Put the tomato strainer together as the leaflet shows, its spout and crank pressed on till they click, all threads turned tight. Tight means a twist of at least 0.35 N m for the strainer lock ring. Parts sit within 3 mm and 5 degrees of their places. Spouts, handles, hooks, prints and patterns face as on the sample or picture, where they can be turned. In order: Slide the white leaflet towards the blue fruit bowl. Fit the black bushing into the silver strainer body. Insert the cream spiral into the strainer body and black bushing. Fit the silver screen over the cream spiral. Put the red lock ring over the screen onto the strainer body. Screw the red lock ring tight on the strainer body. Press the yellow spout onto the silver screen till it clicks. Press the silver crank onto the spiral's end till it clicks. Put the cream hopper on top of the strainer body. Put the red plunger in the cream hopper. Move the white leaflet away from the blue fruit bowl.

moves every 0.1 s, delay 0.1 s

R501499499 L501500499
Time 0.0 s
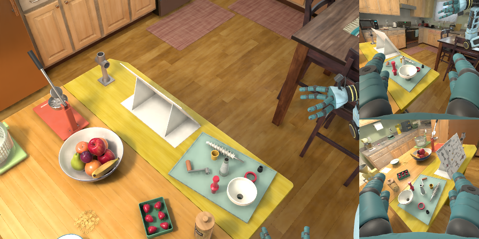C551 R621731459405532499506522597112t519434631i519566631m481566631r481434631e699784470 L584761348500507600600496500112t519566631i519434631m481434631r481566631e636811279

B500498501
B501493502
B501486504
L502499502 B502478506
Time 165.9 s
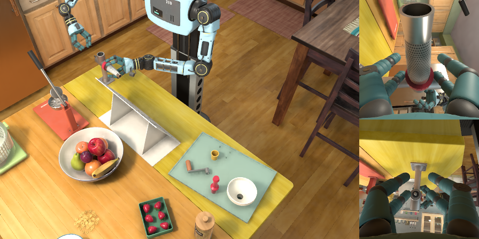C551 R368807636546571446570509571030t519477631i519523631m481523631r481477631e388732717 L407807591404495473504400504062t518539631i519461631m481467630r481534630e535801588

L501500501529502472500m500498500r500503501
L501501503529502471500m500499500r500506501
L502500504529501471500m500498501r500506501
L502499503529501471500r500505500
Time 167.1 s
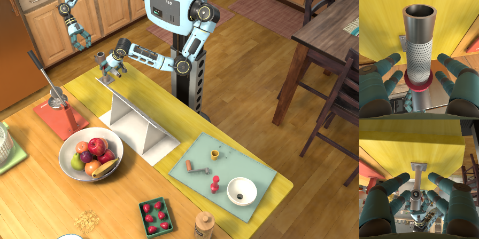C551 R368807636546571446570509571030t519477631i519523631m481523631r481477631e388732717 L408808591457586528431488429062t518539631i519461631m481460632r481540631e505784572

L501499501527500475500
L501499501523500478500e467466501
L502500501517500484500
L502500499511500489500
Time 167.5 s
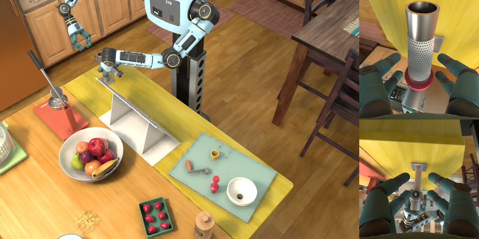C551 R367807636546571446570509571030t519477631i519523631m481523631r481477631e388732717 L408808592485581556434534433062t518539631i519461631m481460632r481540631e492774574

Le490486498
L502499500
hold
hold
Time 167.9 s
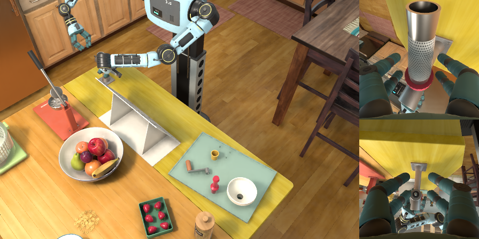C551 R367807636546571446570509571030t519477631i519523631m481523631r481477631e388732717 L409808592493576564438547437062t518539631i519461631m481460632r481540631e488768573

hold
Lt500488500i500512500m500511499r500488500
hold
Lt500488500i500512500m500512500r500488500
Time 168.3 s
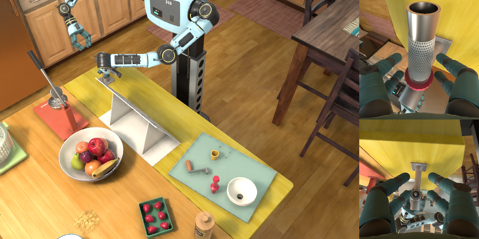C551 R367807636546571446570509571030t519477631i519523631m481523631r481477631e388732717 L409808592493577564438547437052t518533631i519465631m481465631r481535631e488769573

Lt500499499i500504499m500505499r500495499
Lt500490497i500518495m500522495r500478495
Lt500478491i500534485m500540484r500460484
Lt500471486i500542475m500551472r500449473
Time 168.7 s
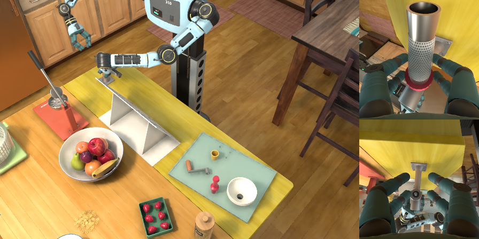C551 R368807636546571446570509571030t519477631i519523631m481523631r481477631e388732717 L409808592493577564438547437034t518526630i519475630m481467631r481533631e488769573

Lt500482491i500528483m500548475r500452475
Lt500492497i500516491m500539483r500460483
Lt500500501i500506498m500530490r500469490
Lt500505503i500497502m500520495r500479495
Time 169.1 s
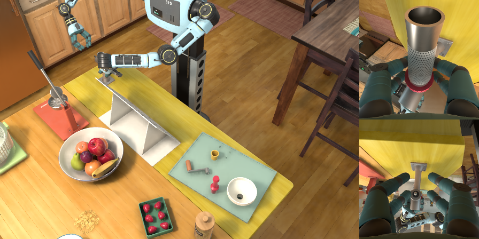C551 R368807636546571446570509571030t519477631i519523631m481523631r481477631e388732717 L409809592492576564438547437009t519515626i519489626m481469631r481532631e488769573

Lt500505502i500497501m500519495r500479495
Lr500480495
Lt500501500i500501499
L502498500499500501500t500496498i500508497m500526493r500474493
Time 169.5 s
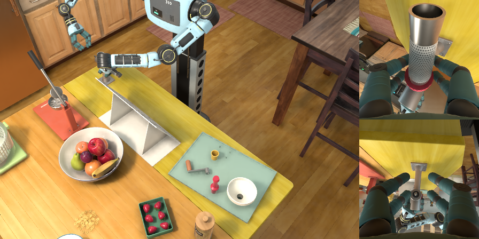C551 R367807636546571446570509571030t519477631i519523631m481523631r481477631e388732717 L409808592493577564438547437019t519520629i519485628m481468631r481532631e488769573

Lt500493497i500512495m500530491r500470490
L502498500499500502500t500493497i500512494m500531490r500469489
L502498500498500502500t500495498i500510495r500469490
L501498500496500504500t500496499i500508496m500529491r500471491
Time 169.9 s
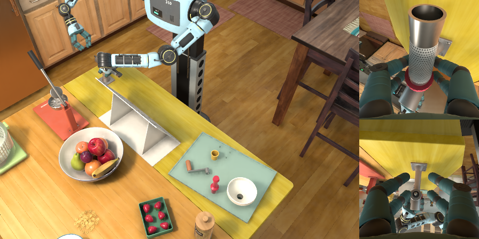C551 R368807636546571446570509571030t519477631i519523631m481523631r481477631e388732717 L409808592492577563438546436014t519517627i519487627m481469631r481532631e489769573

L501498500492501507500t500497499i500507497m500528491r500472491
L501498500488501512500t500498500i500506498m500527492
L502498500484500515500r500473492
L502498500482500518500i500507497r500472492
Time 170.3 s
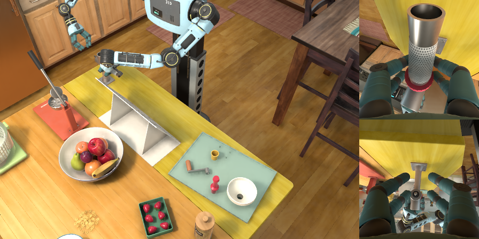C551 R368807636546571446570509571030t519477631i519523631m481523631r481477631e388732717 L409808592486581557434535433014t519517628i519487627m481469631r481532631e492773572

L502498500481500519500
L502498500480501519500i500506497m500526492r500473492
L502498501480500519500t500498499r500474492
L502498501480500519500t500499500i500505498m500525493r500475493
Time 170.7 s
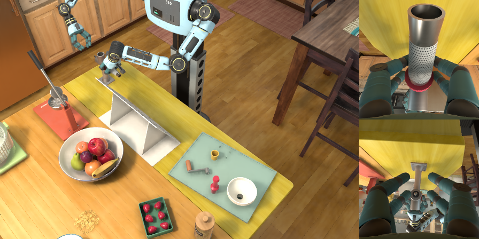C551 R368807636546571446570509571030t519477631i519523631m481523631r481477631e388732717 L408809592467587537430504429015t519517628i519486628m481469631r481532631e501780569

L502498501481500519500
L502498501481501519500m500526492r500473492
L502498501481501519500t500498499r500474492
L503498501480501519500t500499499m500524493r500475493
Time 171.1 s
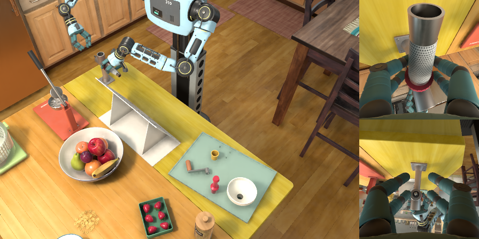C551 R368807636546571446570509571030t519477631i519523631m481523631r481477631e388732717 L408809591447583517433471432015t519518628i519486628m481469631r481532631e510784568

L503498501480500519500i500505498e522512504
L503499501480500519500
L503499501480500519500t500498500i500507497m500527492r500473492
L503499501480500519500i500508496r500472491
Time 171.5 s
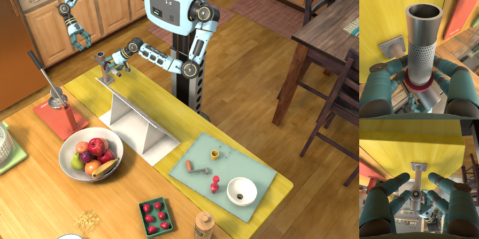C551 R367807636546571446570509571030t519477631i519523631m481523631r481477631e388732717 L407808591426568496445437444015t519518628i519486628m481468631r481532631e518788568

L503499501480501519500t500498499
L503499501480501519500t500498499i500507497r500473492
L503499501480500519500t500499500i500506498m500525493r500475493
L503499501480500520500i500506497m500526492
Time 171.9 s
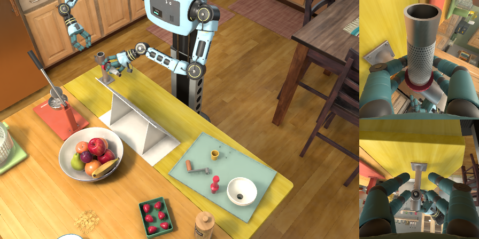C551 R367807636546571446570509571030t519477631i519523631m481523631r481477631e388732717 L407808591413546483463415463014t519517628i519486628m481468631r481532631e525792571

L503499501480500520500i500507497m500527492r500473492
L503499501480500519500i500506497m500525493r500475493
L503499501480500519500t500501500i500505498m500524494r500476494
L503499501480500519500t500502500i500504498m500522494r500478494
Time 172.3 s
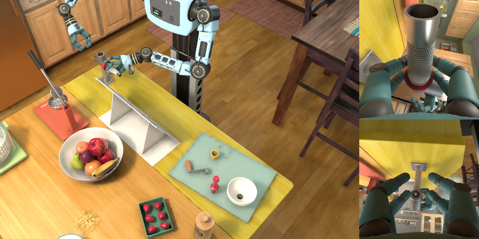C551 R367807636546571446570509571030t519477631i519523631m481523631r481477631e388732717 L407807590406522476482403482015t519517628i519486628m481468631r481532631e531796577

L503500501480500519500i500503499r500479495
L503501501481500518500t500499500i500505498m500523494r500478494
L503501501483500516500t500495498i500510496m500529491r500473491
L503500501486500513500i500511495m500529491r500471491
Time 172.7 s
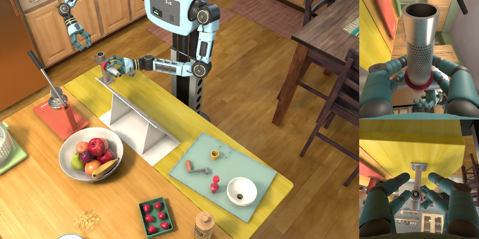C551 R367807636546571446570509571030t519477631i519523631m481523631r481477631e388732717 L407807591404490474508401508017t519518628i519484628m481468631r481532631e533799583

L502500500490500510500
L503499501493500507500i500509496m500527492r500471491
Lt500498499i500507497r500472491
L503498501498499502500i500506498m500525493r500470490
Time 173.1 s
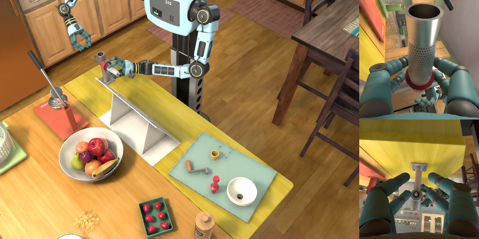C551 R367807636546571446570508571030t519477631i519523631m481523631r481477631e388732717 L407807590405478476518403518014t519517628i519487627m481470630r481533632e530798581

hold
Lt499497499i500507497m500526493
Li500508497
L503499501t500498499i500504498m500514497r500484496
Lt501500500i500499500m500501500r500501500
Lt501502500i500498500m500498500r500502500
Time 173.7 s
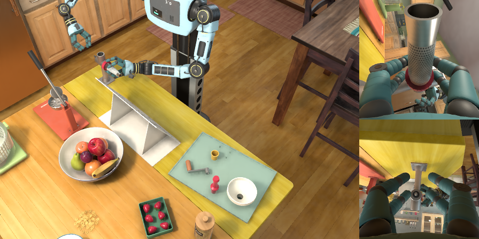C551 R367807636546571446570509571030t519477631i519523631m481523631r481477631e388732717 L407807591406477476519404519015t519517628i519486627m481469630r481532631e529798581

Lt500504500i500496500m500496500r500504500
L502499500t500515502i500485502m500491501r500510500
Lt499521502i500476502m500486500r500511499
Lt499517502i500477502m500490500r500505499
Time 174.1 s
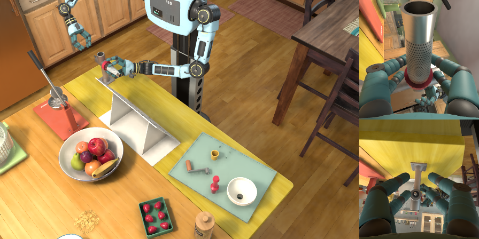C551 R368807636546571446570509571030t519477631i519523631m481523631r481477631e388732717 L407806591406476477519404520028t519523628i519479628m481464630r481537632e529798581

Li500488501m500498500r500500499
Lt500503501m500504500r500498500
hold
hold
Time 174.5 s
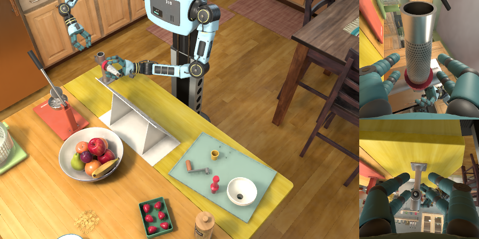C551 R368807636546571446570509571030t519477631i519523631m481523631r481477631e388732717 L407807591406476476519404520064t518540630i519459631m481457631r481542631e529798581

hold
L504500501t500495500i500506500m500506500r500495500
L508501502
L515503504t500495500m500505500r500495500
L522504505t500497500i500505500m500505500r500495500
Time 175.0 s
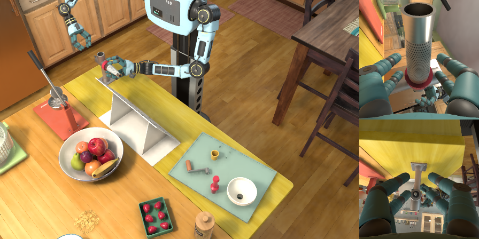C551 R367807636546571446570509571030t519477631i519523631m481523631r481477631e388732717 L408807591406476476519404520057t519537631i519463631m481463631r481538631e530798581

L529505503500499499500t500487498i500520497m500520497r500480497
L534505499499497498500t500495500i500507500m500507500r500493500
L538505488499493495500t500502501i500497501m500497501r500502501
L541503476498488492500t500507501r500508501
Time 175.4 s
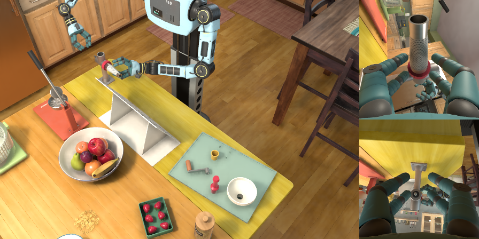C551 R368807636546571446570509571030t519477631i519523631m481523631r481477631e388732717 L417809592406478475518404520035t519527630i519476630m481475630r481525630e538798580

L544500462497484488500
L547499453496481486500m500497500r500503500
L549500448496479484500i500498500
L551502447496479483500
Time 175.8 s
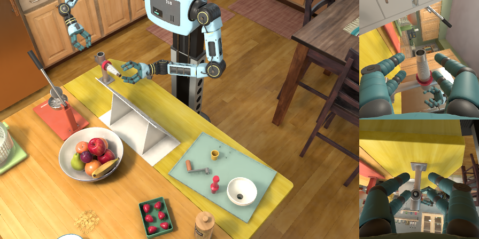C551 R368807636546571446570509571030t519477631i519523631m481523631r481477631e388732717 L432810580409489460501403525050t519534631i519467631m481467631r481533631e553796581

L552503449496480482500
L554505450496481482500e533481491
L555507451495482482500
L555508451495483482500
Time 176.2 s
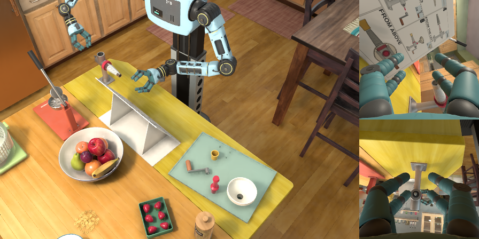C551 R368807636546571446570509571030t519477631i519523631m481523631r481477631e388733717 L450811561420505440474407527052t519534631i519466631m481466631r481533631e567791579

L556509452495484481500
L556510453495484481500
L557511454495485480500
L558511455495486480500
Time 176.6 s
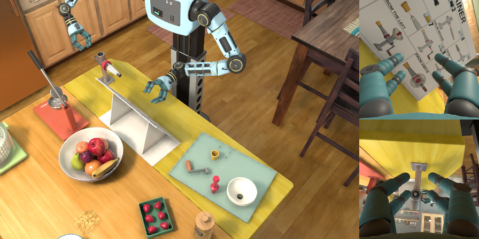C551 R368807636546571446570509571030t519477631i519523631m481523631r481477631e388733717 L469815544436517426449418525052t519534631i519466631m481466631r481533631e577782575

L560509456496487480500
L561506457496488480500
L562504457496488480500
L562503458495489479500
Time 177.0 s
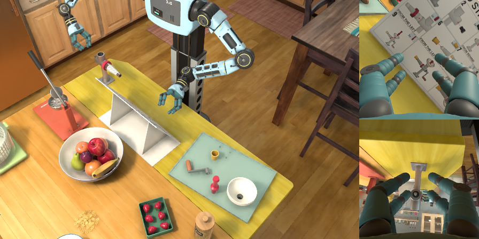C551 R368807636546571446570509571030t519477631i519523631m481523631r481477631e388733717 L487818530450525417430432521052t519534631i519466631m481466631r481533631e584770570

L563503459495490479500
L563503459495491478500
L563504458496491478500
L562505457496492478500
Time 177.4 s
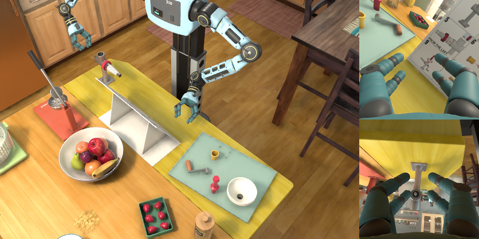C551 R368807636546571446570509571030t519477631i519523631m481523631r481477631e388733717 L511820513469531410412456515052t519534631i519466631m481466631r481533631e589757565

L561508457496493478500
L559510456496494478500
L553513456497495480500
L545513457497497483500
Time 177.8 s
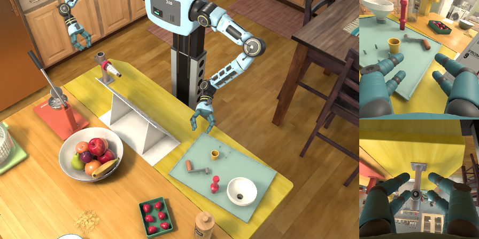C551 R368807636546571446570509571030t519477631i519523631m481523631r481477631e388733717 L532822497485532406402481510052t519534631i519466631m481466631r481533631e590748563

L533513461498498488500
L522511467499498492500
L511508476
L504505484500499498500
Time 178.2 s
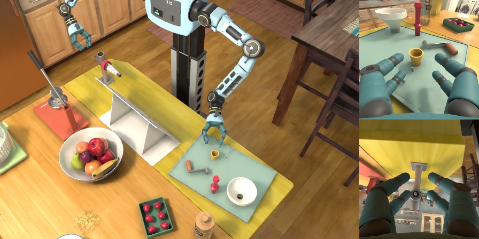C551 R368807636546571446570509571030t519477631i519523631m481523631r481477631e388733717 L544827484492531405400497508052t519534631i519466631m481466631r481533631e589751563

hold
L501500497
hold
hold
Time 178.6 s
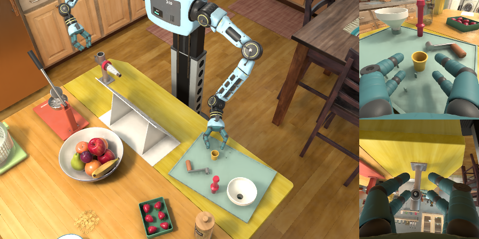C551 R368807636546571446570509571030t519477631i519523631m481523631r481477631e388733717 L545828479494531405400500507052t519534631i519466631m481466631r481533631e588754563

hold
hold
L500500501
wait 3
L500500499
L500501497
L500502494
L500503491
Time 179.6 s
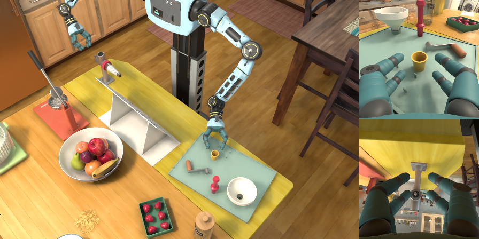C551 R368807636546571446570509571030t519477631i519523631m481523631r481477631e388733717 L545829478494531405400500506052t519534631i519466631m481466631r481533631e588755563

L500503487
L500504484499500500500
L500505485
L500504487
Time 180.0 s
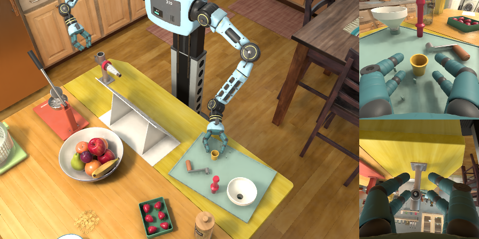C551 R368807636546571446570509571030t519477631i519523631m481523631r481477631e388733717 L545830475494531405400500506052t519534631i519466631m481466631r481533631e587758563

L501503491
L500501494
L501500497
hold
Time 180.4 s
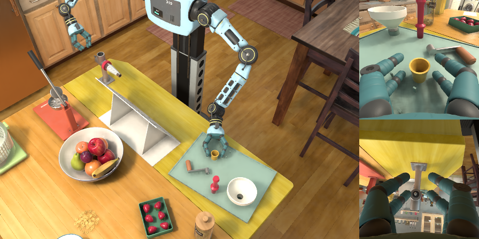C551 R368807636546571446570509571030t519477631i519523631m481523631r481477631e388732717 L545832470494531405400500506052t519534631i519466631m481466631r481533631e585761563

hold
hold
Lt500488500i500512500m500512500r500488500
hold
Lt500488500i500513500m500512500r500488500
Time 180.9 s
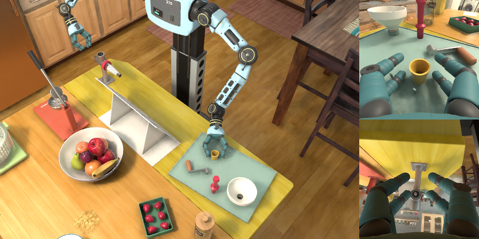C551 R368807636546571446570509571030t519477631i519523631m481523631r481477631e388732717 L545832469494531405400500506047t519532631i519468631m481468631r481532631e584762563

Lt500496499i500506499m500506499r500494499
Lt500485495i500522492m500522492r500478492
Lt500496499i500507498m500507498r500493498
Lt500486495i500522491m500525490r500475490
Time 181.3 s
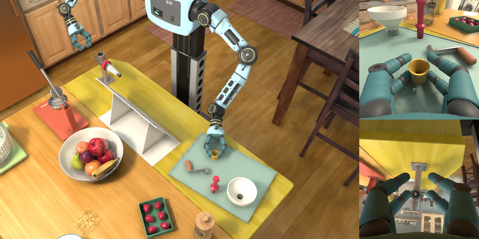C551 R368807636546571446570509571030t519477631i519523631m481523631r481477631e388732717 L545832469494531405400500506019t519518630i519483630m481480631r481520631e585762563

Lt500480489i500530481m500540476r500460476
Lt500476485i500533474m500545468r500455468
Lt500485491i500522484m500541474r500459474
Lt500491495i500513491m500534481r500466481
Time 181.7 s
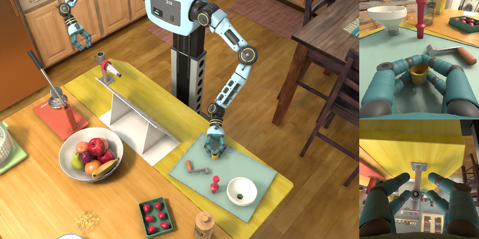C551 R368807636546571446570509571030t519477631i519523631m481523631r481477631e388732717 L545832469494531405400500506000t519508626i519498624m481481630r481519631e585762563

Lt500498499i500504497m500526488r500474488
Lt500504501i500495501m500517494r500483494
Lt500510504i500487505m500507498r500493498
Lt500511504i500485505m500504499r500497499
Lt500499499i500501499m500518493r500482493
Lt500482491i500523486m500534482r500466482
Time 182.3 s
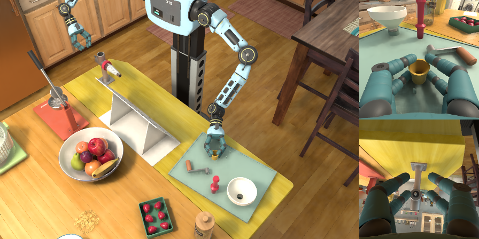C551 R368807636546571446570509571030t519477631i519523631m481523631r481477631e388732717 L545832469494531405400500506015t519518630i519486628m481480631r481521631e585762563

Lt500472483i500537472m500546467r500454467
Lt500479488i500529478r500454467
L500496501t500488494i500518488m500540475r500460475
L500492501t500494497i500510494m500533482r500467482
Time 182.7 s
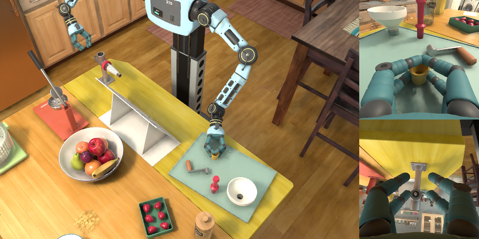C551 R368807636546571446570509571030t519477631i519523631m481523631r481477631e388732717 L545832469494531405400500506000t519508625i519499622m481481630r481519630e585762563

L498485503501500501500t500499500i500502499m500525489r500475489
L494480507502499502500t500505502i500493503m500516494r500484494
L484476515506498504500t500511504i500484506m500506498r500494498
L473474524510497507500t500512504i500484506m500503499r500496499
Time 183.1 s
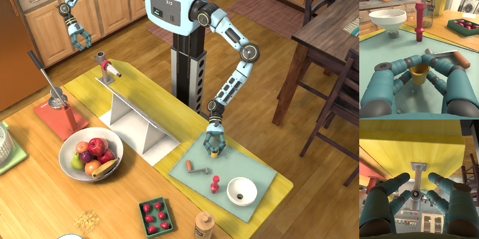C551 R368807636546571446570509571030t519477631i519523631m481523631r481477631e388732717 L543826471494532405400499506000t519511627i519495624m481480631r481520631e586757562

L460475534514497510500t500497499i500504498m500521492r500479492
L451477541517496512500t500479490i500528483m500538479r500462479
L445479545519496513500t500471483i500538471m500547466r500454466
L443482546520496513500t500480488i500527479m500546467
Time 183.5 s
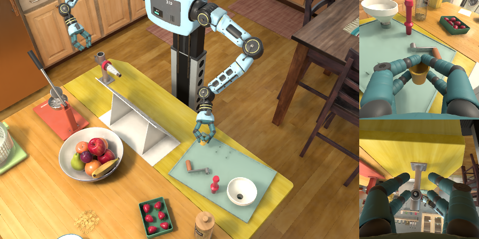C551 R368807636546571446570509571030t519477631i519523631m481523631r481477631e388733717 L529818483494547412401486500000t519508625i519498622m481481631r481519631e588749561

L441484544520495514500t500488493i500517489m500540474r500460474
L439487542521495514500t500494497i500509495m500533482r500467482
L437489541521495514500t500500501i500501500m500525489r500475489
L436491540520496514500t500506503i500493504m500516494r500484494
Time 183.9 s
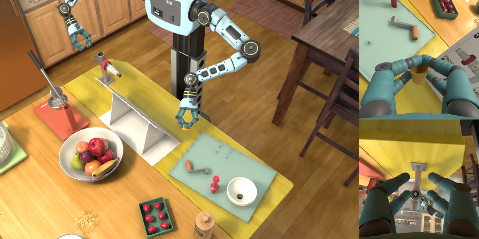C551 R368807636546571446570509571030t519477631i519523631m481523631r481477631e388733717 L509814499490566426405472488000t519509625i519498622m481481631r481519631e585752559

L437492540520496514500t500511504i500484506m500506498r500494498
L438491541519496514500t500511504i500483506m500504499r500497499
L440491544519496514500t500496498i500504498m500521492r500479492
L443491547519496513500t500479490i500527484m500538479r500462479
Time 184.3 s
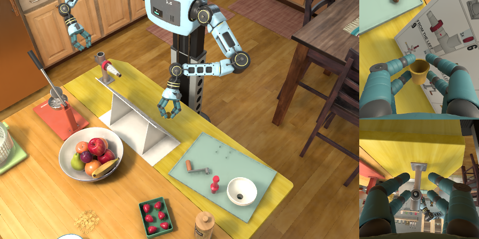C551 R368807636546571446570509571030t519477631i519523631m481523631r481477631e388732717 L486811514482580443411462475018t519519630i519485628m481480631r481520631e574767557

L446491549519496513500t500471482i500538471m500546466r500454466
L448491551519495513500t500481488i500527479
L450492553519495514500t500488493i500517488m500540474r500460474
L452493555520495514500t500494497i500509495m500533482r500467482e459525511
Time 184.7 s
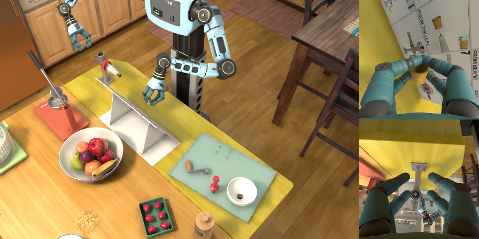C551 R368807636546571446570509571030t519477631i519523631m481523631r481477631e388732717 L466808532472588461419456460000t519508625i519499622m481481631r481519630e558777556

L453495556520496514500t500500501i500501500m500525489r500475489e461524515
L453497555520496514500t500506503i500492504m500516494r500484494e462523518
L453499552518496513500t500512504i500484506m500506498r500494498e463520519
L455499547517496512500t500512504i500483506m500504499r500497499e464517519
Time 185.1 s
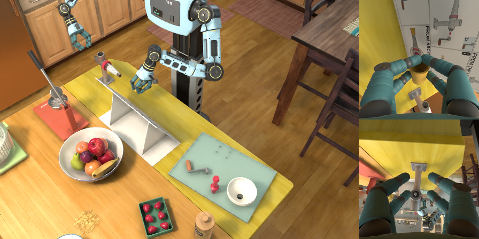C551 R368807636546571446570509571030t519477631i519523631m481523631r481477631e388732717 L449807552459589481429455445001t519512627i519495624m481480631r481520631e544786561

L460499539513497509500t500496498i500505498m500521491r500479491e468512517
L468500531509498506500t500479489i500528483m500538478r500462478
L479500520t500471483i500538472m500546467r500454467
L489500512502499502500t500481488i500527479
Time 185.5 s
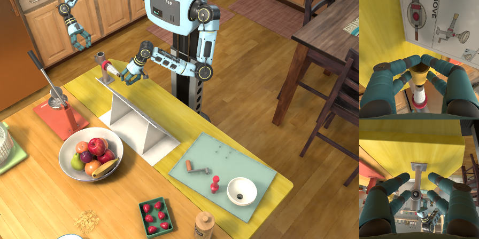C551 R367807636546571446570509571030t519477631i519523631m481523631r481477631e388732717 L436807565451587492435458436000t519510626i519495624m481481630r481519630e532791567

Lt500488494i500517489m500540474r500460474
Lt500494498i500509495m500533482r500467482
Lt500500501i500501500m500525489r500475489
Lt500506503i500492504m500516494r500484494
Lt500511504i500484506m500506498r500494498
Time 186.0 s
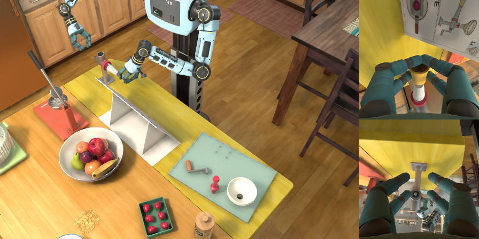C551 R368807636546571446570509571030t519477631i519523631m481523631r481477631e388732717 L433807568450586493437458435000t519509626i519498622m481481630r481519630e530791568

Lt500512504i500483506m500504499r500496499
Lt500495498i500505497m500522491r500478491
Lt500478489i500529482m500539477r500461477
Lt500471483i500538472m500546467r500454467
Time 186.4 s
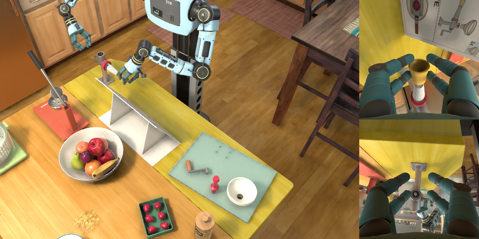C551 R367807636546571446570509571030t519477631i519523631m481523631r481477631e388732717 L433807568450586493437458435017t519518629i519485628m481480631r481520631e530791568

L502499500t500482489i500526480
Lt500489493i500516489m500540474r500460474
Lt500494497i500508495m500533482r500467482
Lt500500501i500500501m500525489r500475489
Lt500506503i500492504m500516494r500484494
Lt500512505i500484507m500506498r500494498
